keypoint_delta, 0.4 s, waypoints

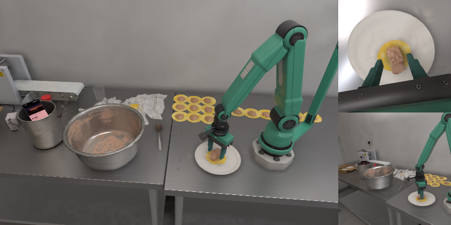R 198 781 735, 0 100 0, -68 0 74, 54. Camera 822, 0 61 79, 100 1 0

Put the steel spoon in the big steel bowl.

R453444530495502513491499485
